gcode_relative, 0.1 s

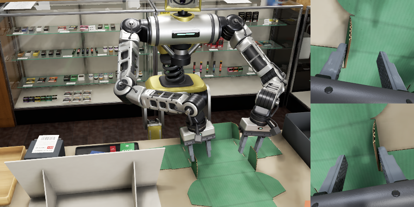R 510 -26 74, 0 17 -98, 4 -98 -17, 50. L 503 157 72, 1 -17 -99, 4 -98 17, 50. Base. Camera 1477 -344 818, -87 14 -47, 15 99 0

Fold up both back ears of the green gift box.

T1 G91 G1 X-0.7 Y7.5 Z-4.4 A3.0 B0.1 C0.0 S39.7
T2 G91 G1 X0.1 Y-6.7 Z-4.8 A-2.7 B-0.1 C0.1 S39.7
